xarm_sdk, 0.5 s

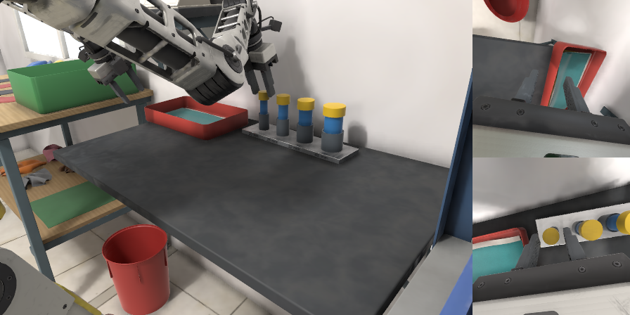R 624 -252 119, 35 -13 -93, -33 -94 1, 41. L 549 111 106, 44 -15 -88, 83 -29 47, 45. Base. Camera -212 -583 335, 82 41 -41, 43 -90 -4
right.set_servo_cartesian([623.9, -252.1, 119.4, 179.7, -21.7, -19.0])
right.set_gripper_position(317)
left.set_servo_cartesian([548.9, 110.5, 105.5, 151.9, 0.0, 71.0])
left.set_gripper_position(347)
base.move(0.0, 0.0, 0.0)

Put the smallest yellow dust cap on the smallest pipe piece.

right.set_servo_cartesian([585.1, -260.0, 160.2, 179.7, -21.7, -19.0])
right.set_gripper_position(446)
left.set_servo_cartesian([544.9, 112.1, 107.8, 151.9, 0.0, 71.0])
left.set_gripper_position(416)
